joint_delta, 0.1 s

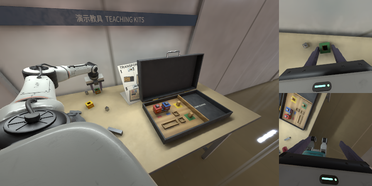R joints 154 11 -129 65 -28 104 -141, 426 -111 1235, 0 0 -100, 0 -100 0, 128. L joints 70 92 -86 57 81 -62 52, 302 838 831, 6 38 -92, 99 -15 0, 55. Torso joints 309. Base. Head 49 36. Camera 128 66 1295, 54 61 -58, 75 -66 0

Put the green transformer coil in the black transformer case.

L484483486467522528486500
